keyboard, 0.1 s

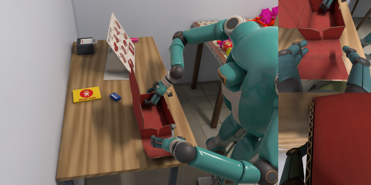R 31 892 1041, -67 73 -11, 14 -2 -99, 5, tips 0 -12 128, 12 10 129, -12 11 130. L 112 844 739, -18 60 78, 98 9 15, 94, tips 0 59 146, 12 -53 147, -12 -53 147. Base. Camera 915, 0 62 78, 100 0 0

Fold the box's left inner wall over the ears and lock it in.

R> x5 L> d5 r1 s9 k2 l1 x17 thumb 0 -3 0 index 0 4 -4 middle 0 3 -3
